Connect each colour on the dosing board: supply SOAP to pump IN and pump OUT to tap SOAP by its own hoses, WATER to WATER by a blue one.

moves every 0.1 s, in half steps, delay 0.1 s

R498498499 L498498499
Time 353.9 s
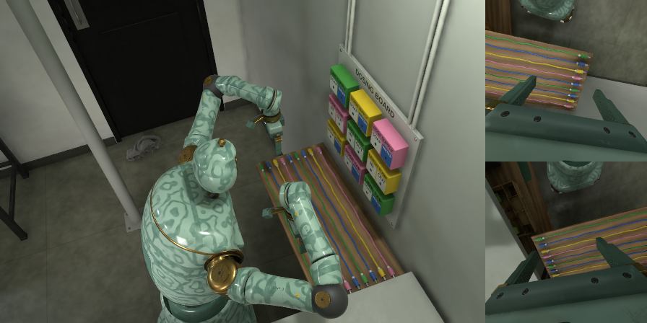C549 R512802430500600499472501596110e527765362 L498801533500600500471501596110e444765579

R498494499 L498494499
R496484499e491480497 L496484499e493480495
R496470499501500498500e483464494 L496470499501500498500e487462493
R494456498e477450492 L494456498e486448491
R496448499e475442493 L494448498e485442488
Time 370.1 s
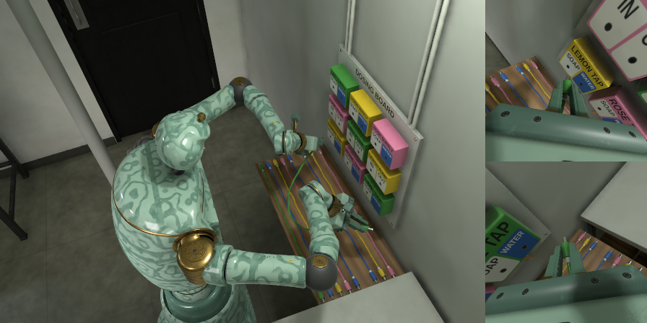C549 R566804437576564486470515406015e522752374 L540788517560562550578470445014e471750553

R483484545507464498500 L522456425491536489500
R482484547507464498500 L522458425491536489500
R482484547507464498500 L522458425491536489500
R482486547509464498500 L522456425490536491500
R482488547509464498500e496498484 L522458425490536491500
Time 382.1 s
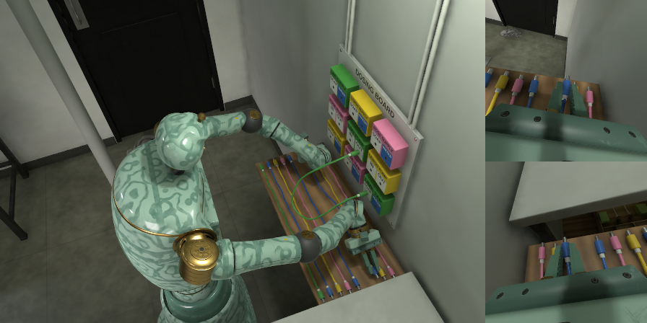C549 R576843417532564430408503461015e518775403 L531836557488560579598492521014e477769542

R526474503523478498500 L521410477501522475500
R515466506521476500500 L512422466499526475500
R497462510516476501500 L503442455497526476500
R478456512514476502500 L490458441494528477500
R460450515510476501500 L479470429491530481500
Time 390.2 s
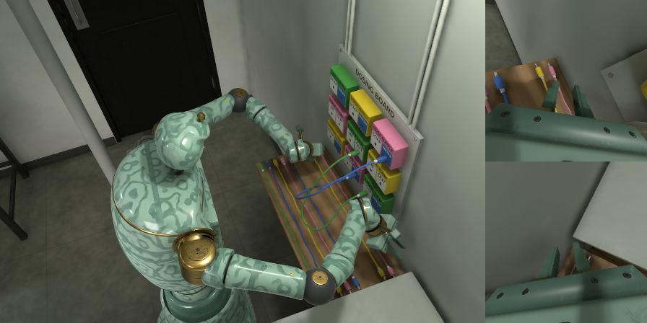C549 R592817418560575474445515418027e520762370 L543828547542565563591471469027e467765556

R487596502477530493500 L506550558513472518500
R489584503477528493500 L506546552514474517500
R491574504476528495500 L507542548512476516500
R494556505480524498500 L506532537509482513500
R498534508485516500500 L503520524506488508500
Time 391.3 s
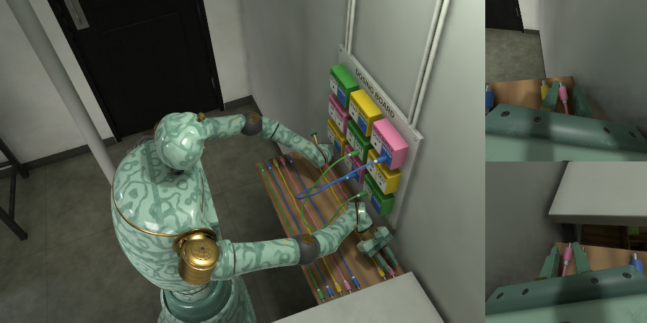C549 R590844419550560438422500437027e515781407 L545843564510560579599492494027e477778537

R506508502 L505504497
R505516504 L503512497
R502520501 L501520498500498500500
R500526500 L501526498
R500528500502500501500 L501526498
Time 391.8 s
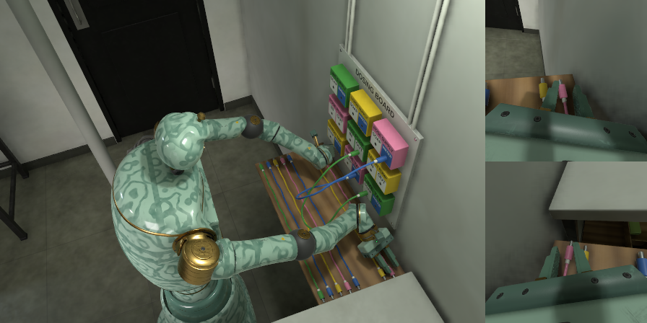C549 R591847420550560438422500437027e511784415 L546847564509560579600492495027e478781532

R498520501 L498520499
hold
hold
hold
R500498500498500499491 L500500500500500500491
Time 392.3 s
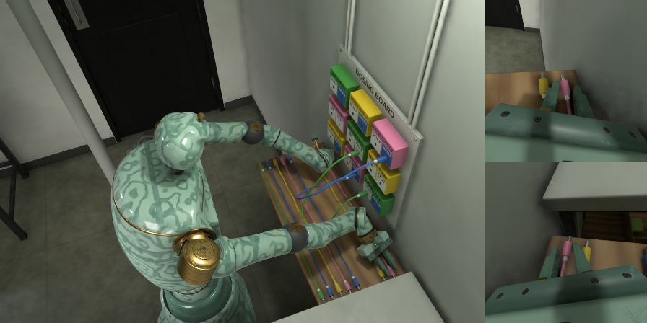C549 R591851420550561438422500437027e507786420 L546850564509560580600492495027e478782531

hold
hold
L498498499500502500497
L498498499499500502500
L494500500500500508500
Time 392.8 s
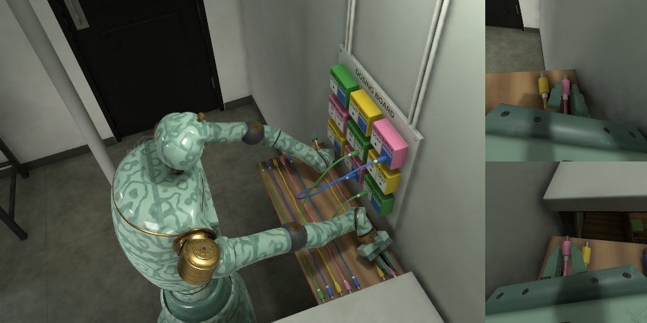C549 R591851420550560438422500437019e507786421 L546850564509560579600492494017e478782531

L490502497500500513500
L490502497501500511500
hold
hold
hold
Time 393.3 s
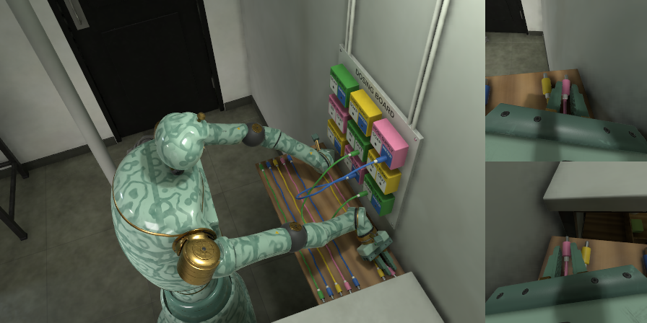C549 R591851420550560438422500437018e507786421 L545850563505560580600499495016e478783528

R500500500500500500491 L498502499500500500492
R500500500500500500491 L498502499500500500492
R500500500500500500492 L498502499500500500493
R501500498500502500493e504500495 L499500502500500500493
R501500498500502500493e504500495 L499500502500500500493
R501500498500500500493e501500496
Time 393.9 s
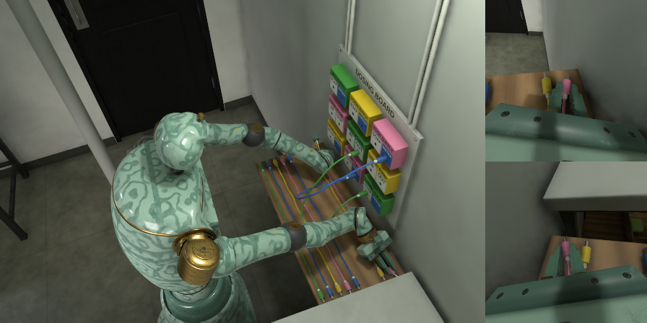C549 R591851420550560438422500437015e507786421 L545850563505560580600499495015e478783528

hold
hold
hold
hold
R500492500e515494477 L498492499
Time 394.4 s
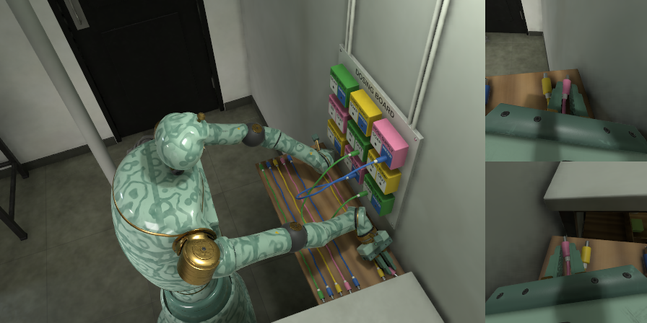C549 R591851420550560438422500437015e507786420 L545850563505560580600499495015e478783528

R498480501e531484451 L499478498
R496462501504498499500 L498458491501502496500
R493448502508496500500 L497444482502504494500e495460544
R492442498515492498500 L493434475503508488500e491454552
R488446490523486498500 L490432470504510485500e487456552
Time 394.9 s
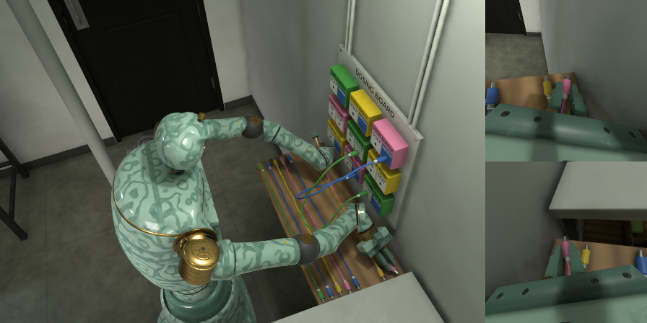C549 R590844421551562441423502436015e515781405 L545843561508559580600496493015e478778536

R478450483527482500500 L487434465506514481500
R464454481529480502500 L485440458506516481500
R445458480528478504500 L482448455503518482500
R426462481526476505500 L482454455503518484500
R411464483519476508500e476470395 L481460457502518486500
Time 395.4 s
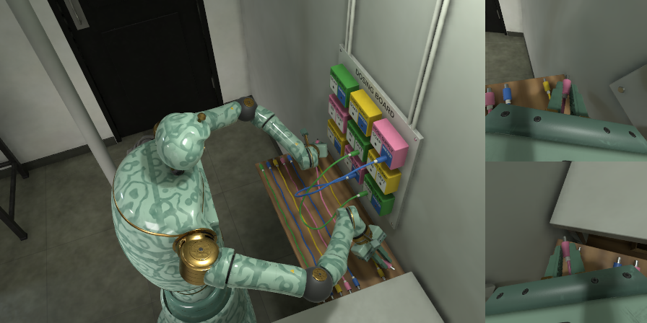C549 R580831416559574469437520425015e518770366 L541826550531553579595480477015e472767550

R403466489514476510500e475470414 L481464457500520487500
R399466496507478512500 L482466461498518491500
R394464500501480511500 L485466466498518493500
R395462509497482510500 L487468471496518493500
R397460516493484510500 L488468478495516494500
